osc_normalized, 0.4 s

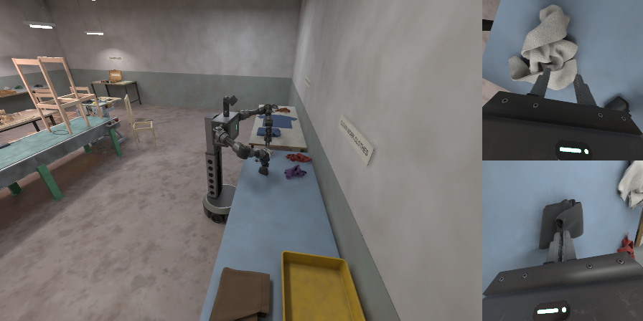R 517 -147 66, -9 55 -83, -9 83 55, 5. L 466 233 140, 1 0 -100, 60 -80 1, 46. Base. Camera 811 -1887 1180, -26 82 -50, 95 31 2

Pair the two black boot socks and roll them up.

[0.012, -0.033, -0.067, 0.061, 0.027, -0.012, 1.00, 0.000, 0.000, 0.000, 0.000, 0.000, 0.000, 0.16, 0.000, 0.000, 0.000]
